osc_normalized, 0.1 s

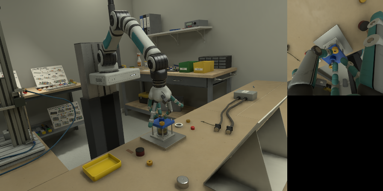R 644 -156 155, -11 13 -99, -99 5 12, 32, tips 0 -24 146, 113 -37 129, 14 20 146, -14 20 146, -111 -36 131. Camera 1165 -801 465, -68 70 -25, 73 68 -8

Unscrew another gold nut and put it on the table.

[0.000, 0.000, 0.000, 0.000, 0.000, 0.000, 0.59, 0.000, 0.000, 0.000, 0.000, 0.000, 0.000, 0.000, 0.000, 0.000, 0.000, 0.000, 0.000, 0.000, 0.000, 0.000]
